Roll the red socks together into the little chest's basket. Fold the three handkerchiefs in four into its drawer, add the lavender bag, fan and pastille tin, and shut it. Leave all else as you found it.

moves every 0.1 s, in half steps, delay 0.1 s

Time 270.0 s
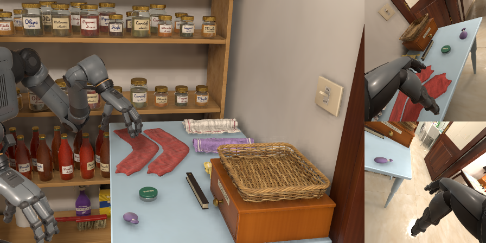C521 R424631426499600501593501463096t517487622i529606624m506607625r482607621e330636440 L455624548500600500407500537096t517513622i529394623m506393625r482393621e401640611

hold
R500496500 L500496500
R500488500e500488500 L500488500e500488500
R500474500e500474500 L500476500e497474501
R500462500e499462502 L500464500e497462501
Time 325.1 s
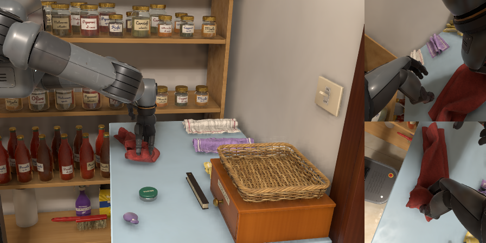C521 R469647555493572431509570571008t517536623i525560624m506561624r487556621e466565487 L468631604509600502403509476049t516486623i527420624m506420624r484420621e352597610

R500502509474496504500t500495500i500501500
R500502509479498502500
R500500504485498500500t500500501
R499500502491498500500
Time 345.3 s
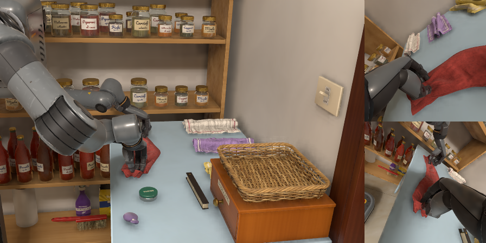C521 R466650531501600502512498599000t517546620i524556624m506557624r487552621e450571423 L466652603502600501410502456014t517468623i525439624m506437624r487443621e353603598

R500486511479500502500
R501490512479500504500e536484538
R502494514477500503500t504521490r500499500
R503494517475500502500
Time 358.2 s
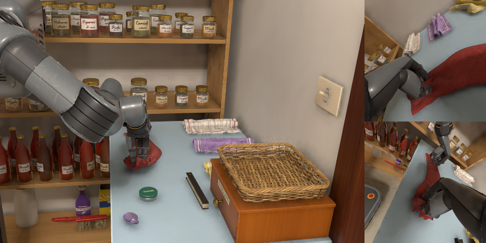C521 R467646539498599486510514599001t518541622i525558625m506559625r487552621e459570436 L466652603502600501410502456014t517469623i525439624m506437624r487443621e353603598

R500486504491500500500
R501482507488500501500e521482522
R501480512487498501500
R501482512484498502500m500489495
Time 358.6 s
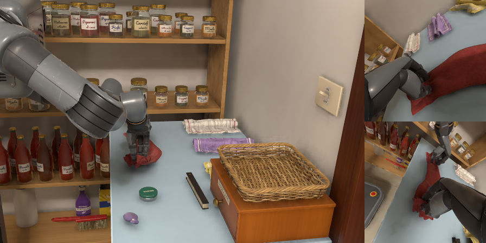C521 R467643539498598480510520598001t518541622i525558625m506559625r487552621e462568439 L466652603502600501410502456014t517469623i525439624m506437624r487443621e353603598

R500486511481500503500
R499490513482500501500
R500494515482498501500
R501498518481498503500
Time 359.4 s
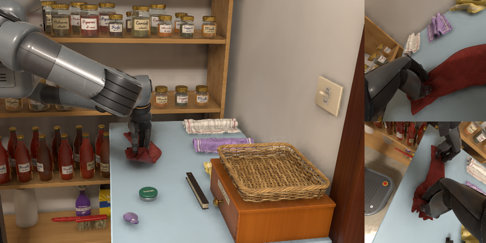C521 R468640545497589454507546588001t518541622i524558625m506559625r487551621e469563459 L466652603502600501410502456014t517469623i525439624m506437624r487443621e353603598

R501502531478498501500t503527487
R502504529482500501500
R501506527485500500500
R500508524487500499500
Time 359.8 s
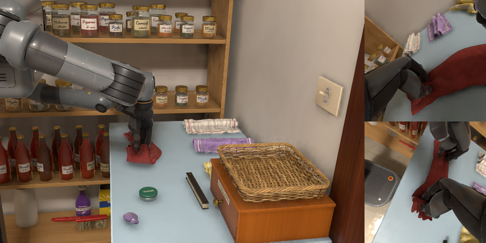C521 R468641551496580440505560580001t518540622i524558625m506558625r487551621e470563474 L466652603502600501410502456014t517469623i525439624m506437624r487443621e353603598

R501512522489500500500
R502518521491500500500
R503520519491500500500
R501520518491500500500
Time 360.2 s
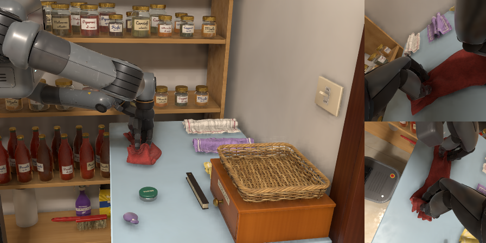C521 R468642556496575434505566575001t518540622i524558625m506558625r487551621e467564485 L466652603502600501410502456014t517469623i525439624m506437624r487443621e353603598

R500516515
R501514512497498501500
R501510507498498499500
hold
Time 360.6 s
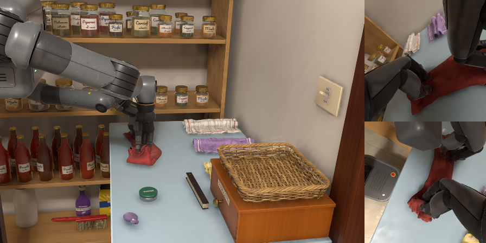C521 R469647559495571430505571571001t518540622i524558625m506558625r487551621e464565491 L466652603502600501410502456014t517469623i525439624m506437624r487443621e353603598

hold
hold
R500500500506502501500t503524489i499483493m500490496
R501500503511500500500t501512496i499491497m500495498r500504500
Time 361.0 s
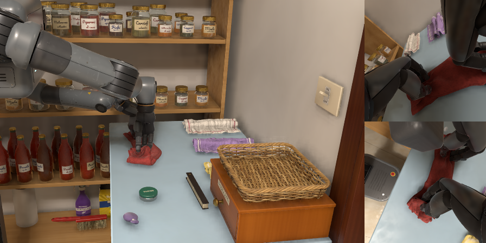C521 R468647560496571429505571571001t518540622i524558625m506558625r487551621e464566492 L466652603502600501410502456014t517469623i525439624m506437624r487443621e353603598

R500502504518500499500t499497500i500500499m500501499r499508500
R498502504522500499500t499494501i500502500m500501500e513500462
R498500504524500500500t499489501i501506500m500506500r499508500
R500500504525500498500t499492501i500504500m500503500r500504500
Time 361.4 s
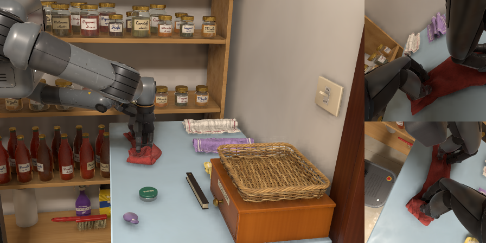C521 R468648561496579439505562579005t517537623i525559625m506559624r486558621e466566486 L466652603502600501410502456014t517469623i525439624m506437624r487443621e353603598

R500502504525500498500t500490501i501507500m500507500r499507500
R500502504527500499500t500498500i500502500m500502500r500503500
R500502504527500499500t500495500i501506500m500506500r499507500
R500502504527500499500t500500499i500501500m500501500r500502500
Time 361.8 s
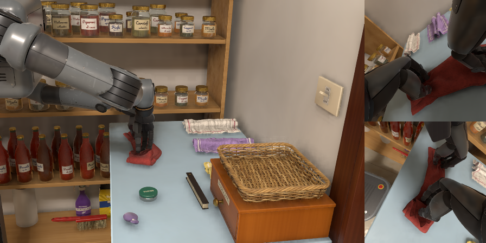C521 R469648562497589455506545589022t517527624i525565625m506565625r486565621e467568476 L466652603502600501410502456014t517469623i525439624m506437624r487443621e353603598

R500502504527498499500t500494500i501506500m500507500r499507500
R500502504523498497500t500499500i500501500m500502500r500502500
R501502507519500497500t500493500i501507500m500507500r499507500
R501502507518500499500t500498500i500502500m500501500r500501500
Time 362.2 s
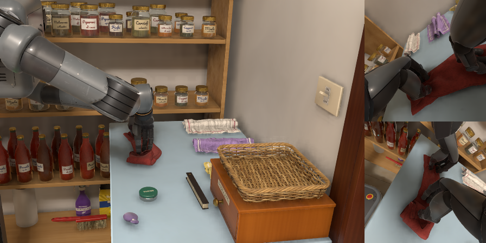C521 R469649564499596473506527596030t517524624i526570625m506570625r485570621e466571467 L466652603502600501410502456014t517469623i525439624m506437624r487443621e353603598

R499504506515500500500t500493500i501507500m500506500r499506500
R501504507513500499500t500498500i500501500m500501500r500501500
R501504507512500499500t500493500i501506500m500507500r499507500
R501502507511500500500t500499500i500501500m500502500r500501500
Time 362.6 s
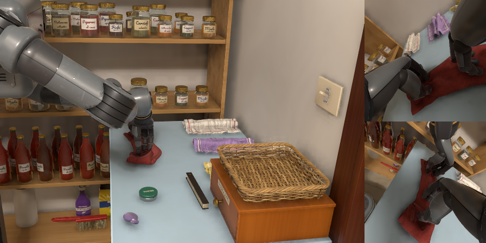C521 R469649566499599484506516599040t517519624i526575625m506575625r485575621e464574463 L466652603502600501410502456014t517469623i525439624m506437624r487443621e353603598

R499502506509500500500t500493500i501506500m500507500r499506500
R501500503507500499500t500491500i501507500m500507500r499507500
R500492500504500500500t501491500m500506500
R500484500504500502500t501493500
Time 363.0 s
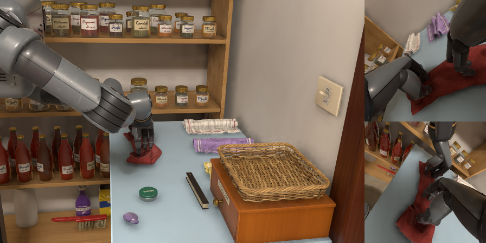C521 R469650567500600490506510599049t516514624i526579625m506580625r485579621e463576461 L466652603502600501410502456014t517469623i525439624m506437624r487443621e353603598

R500474500t500497500
R500466500503500499500t500501500
R500468500t500503500e510484493
R500476500503500499500t500503500i500498500m500499500r500498500e508486492
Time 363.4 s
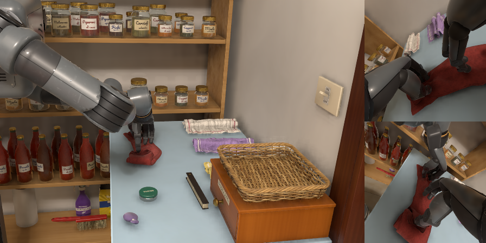C521 R469644567500600493506507600061t517506624i527584625m506584625r484584621e464574459 L466652603502600501410502456014t517469623i525439624m506437624r487443621e353603598

R501486494504500500500t500503500r500495500
R499494487506502501500t500510500i500494500m500496500r501493500
R498498475511502500500t500504500i500498500m500497500r500498500
R499500467513502499500t500508499i500495499m500497499r500499500
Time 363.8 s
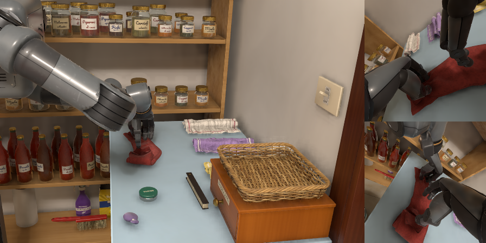C521 R469641566500600497507503600054t517511624i527581625m506583625r484580621e464573456 L466652603502600501410502456014t517469623i525439624m506437624r487443621e353603598

R499500458516502498500t499500500i500499500m500498500
R500500452516502498500t500505500i500496500m500498500r500498500
R499500447518502499500t500499500i500499500
R499500447518502499500t500504500i500497500m500499500r500497500
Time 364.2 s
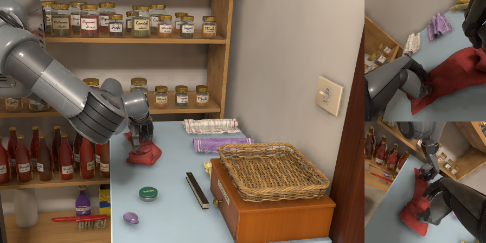C521 R469641558501600508509492599046t517516624i526578625m506579625r485579621e460575443 L466652603502600501410502456014t517469623i525439624m506437624r487443621e353603598

R499502449516502498500t501512498i499493499m500496499
R497502453514502498500t500502500i500497500m500495500r500496500
R498502460513502499500t500505500i500497500m500497500
R500500470511502500500t499495501i500502501m500498501
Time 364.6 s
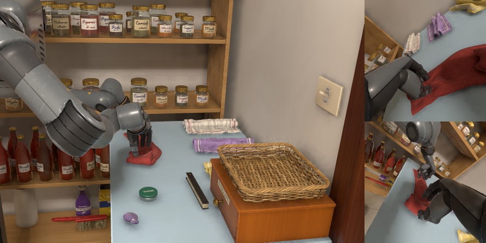C521 R468640549503598519510481598035t517523623i526573624m506577624r485576621e451575429 L466652603502600501410502456014t517469623i525439624m506437624r487443621e353603598

R501502483m500499500
Ri500501500
R499500502500500500500
hold
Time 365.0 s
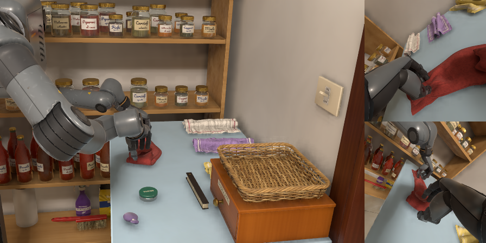C521 R468640543503597525511474596037t517520624i526574625m506574625r485574621e448574424 L466652603502600501410502456014t517469623i525439624m506437624r487443621e353603598

R499500502t500501500
R502506510496500500500
R502510521493498501500r500499500
R502514529491498500500i500499500m500499500
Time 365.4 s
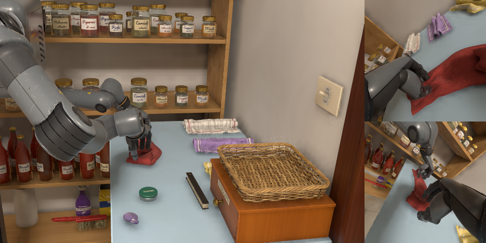C521 R468641545503597524511476596037t517520624i526573625m506574624r485574621e449575425 L466652603502600501410502456014t517469623i525439624m506437624r487443621e353603598

R504518530489498500500t500501500i500501500m500501500
R504520526488500501500i500499500m500499500
R503518519491500500500
R502518510496500500500
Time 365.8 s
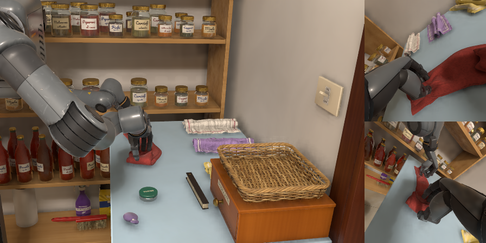C521 R469645550502599516510484598036t517521624i526573625m506573624r485573621e453577433 L466652603502600501410502456014t517469623i525439624m506437624r487443621e353603598

R500518504
R500518500498500499500
R500518500
R500516500
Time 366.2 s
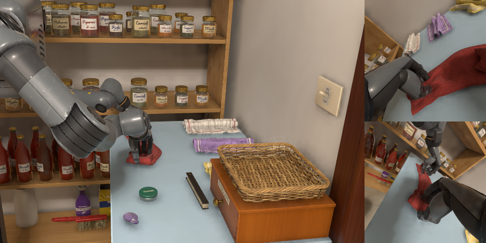C521 R469649551502599514510486598035t517521624i526572625m506573624r485573621e453579436 L466652603502600501410502456014t517469623i525439624m506437624r487443621e353603598

R500514500499500502500
R500512500
R500510500
hold
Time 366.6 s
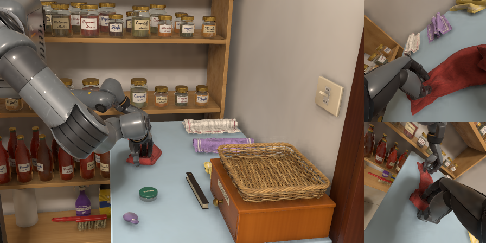C521 R469651551502599514510486598034t517521624i526572624m506572624r485573621e453580437 L466652603502600501410502456014t517469623i525439624m506437624r487443621e353603598

hold
Rm500500501r500499500
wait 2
Rt500501500r500499500
R500506500t500503499r500496500
R501506503t501510498i500496499m500498499r500495500
R500506504t500504500i500496500m500496500
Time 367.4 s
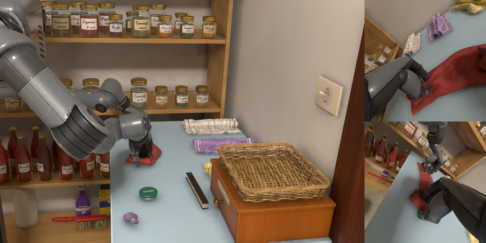C521 R469652551502599515510485598032t517523623i526572624m506571624r485570621e453580437 L466652603502600501410502456014t517469623i525439624m506437624r487443621e353603598

R500506504t500503501r500496500
Rt500501501i500497501m500497501
R501506503t500503500i500497500m500497501r500496500
Rt500504500i500496500m500497501
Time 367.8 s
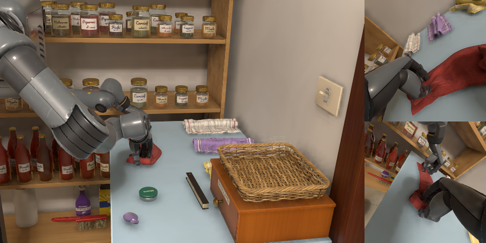C521 R469651552502599515510485598023t517527624i525567625m506567624r486566621e453580438 L466652603502600501410502456014t517469623i525439624m506437624r487443621e353603598

Ri500496500m500496501
R500508500t500506499m500499500r500497500
R500508500t502519494i499490497m500495498r500496500
Rt503530488i499483494m500492497r500496500
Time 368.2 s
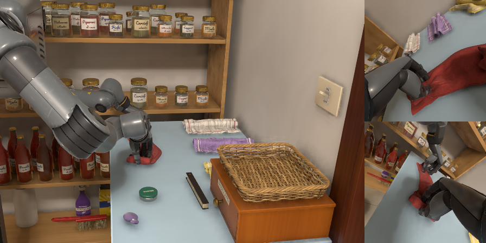C521 R469651553502599515510485598016t517532623i525564625m506564624r486562621e453580438 L466652603502600501410502456014t517469623i525439624m506437624r487443621e353603598

R501508498t504528487i499483493m500491497
Rt503521490i499485495
Rt503521490r500499500
Rr500499500
R501508498t504522489i499484494m500491497r500498500
Ri499483494m500490497
Rr500498500
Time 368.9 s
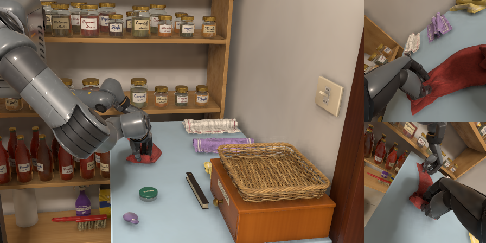C521 R469651554502599515510485598004t517541621i525561624m506562623r486558621e453580439 L466652603502600501410502456014t517469623i525439624m506437624r487443621e353603598

hold
Rt504523489
Rm500490497r500499500
hold
Rt504524489
Ri499483493r500499499
hold
Rr500498500
R502504496493500501500m500490496
R501498498491500500500
R500492500487500501500
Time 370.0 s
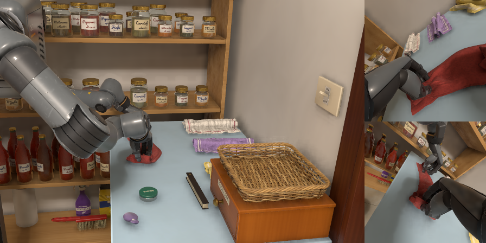C521 R469651554502599513510486599004t517541621i525560624m506562624r487556621e454580439 L466652603502600501410502456014t517469623i525439624m506437624r487443621e353603598

R501486503484500502500i499482493e529474519
R501482507483498503500e532468525
R501478507481498503500t504525488e529472528
R501478507481498503500m500490496e526474529
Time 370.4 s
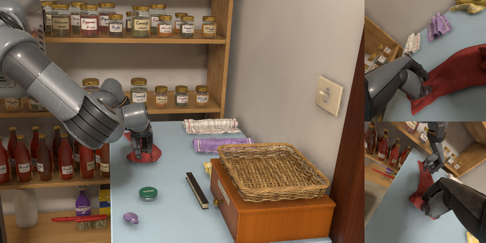C521 R470648554500600503509497600003t517541622i525560624m506561624r487555621e459575443 L466652603502600501410502456014t517469623i525439624m506437624r487443621e353603598

R499480506482500501500e526474531
R500482511480498500500e525474537
R501482513478498501500
R503482519477498503500
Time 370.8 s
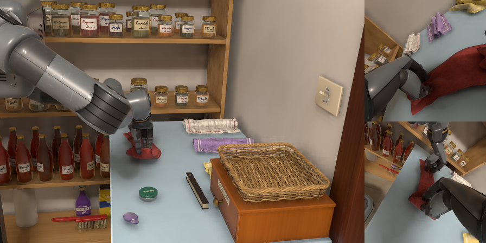C521 R469644555500599489508511599003t517540622i525559624m506561624r487555621e464570449 L466652603502600501410502456014t517469623i525439624m506437624r487443621e353603598

R503482523477498503500
R502482525478498501500
R501484522480498500500
R503488519482498501500
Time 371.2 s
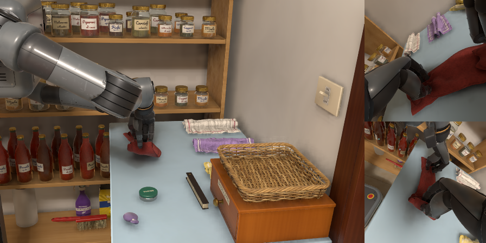C521 R470641558499596472506528596003t517540622i525559624m506560624r487555621e469565461 L466652603502600501410502456014t517469623i525439624m506437624r487443621e353603598

R502492516487498501500
R500496509493498501500
hold
hold
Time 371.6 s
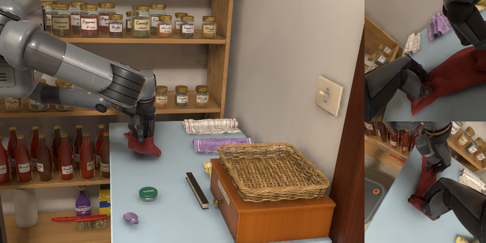C521 R470639561498593463504537593003t517540622i525559624m506560624r487555621e470563469 L466652603502600501410502456014t517469623i525439624m506437624r487443621e353603598

hold
R499502506494500499500
R499504513489498500500
R498504519485496500500
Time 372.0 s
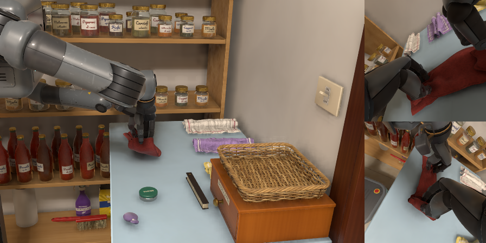C521 R470639561498592461504539592003t517540622i525559624m506560624r487555621e470563471 L466652603502600501410502456014t517469623i525439624m506437624r487443621e353603598

R497504523480496500500
R498506523480496500500
R499508522480496500500
R498510519482496501500t504527487
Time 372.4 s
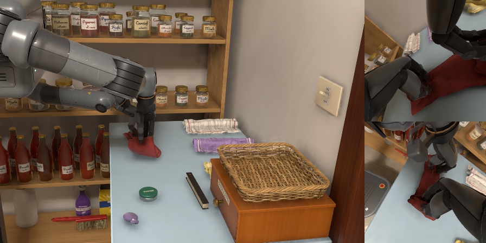C521 R470640565500586449502551586003t517540622i525559624m506560624r487555621e469561482 L466652603502600501410502456014t517469623i525439624m506437624r487443621e353603598

R498510514487498501500
R499510506489498500500
R501512503492498499500
R499514502494498499500
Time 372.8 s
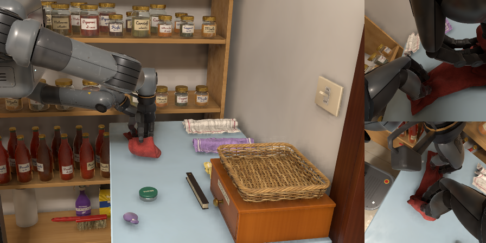C521 R470642568500580440500560580003t516540622i525559624m506560624r487555621e466561492 L466652603502600501410502456014t517469623i525439624m506437624r487443621e353603598

R499516502496498500500
R501518503496498500500
R499516502
R499514502498500499500
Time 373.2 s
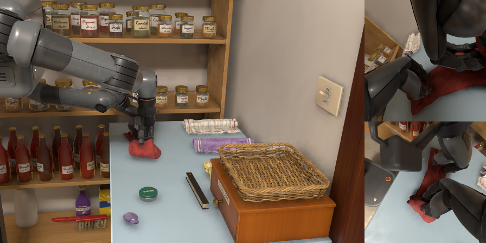C521 R470645568501577437498563577003t516540622i525559624m506560624r487555621e464563496 L466652603502600501410502456014t517469623i525439624m506437624r487443621e353603598

R500512500498500499500
Rr500499500
hold
R502500501
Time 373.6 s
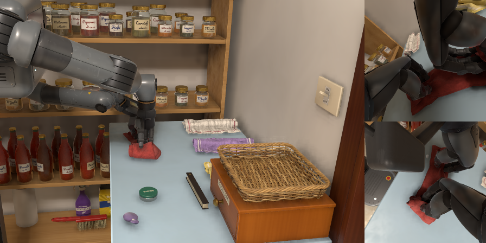C521 R469647568502577436498564577003t516540622i525559624m506560624r487555621e462564497 L466652603502600501410502456014t517469623i525439624m506437624r487443621e353603598

hold
hold
R499500502502500501500t504524489i499485494m500491497
R501500503506500501500t503521490i499486495m500492497
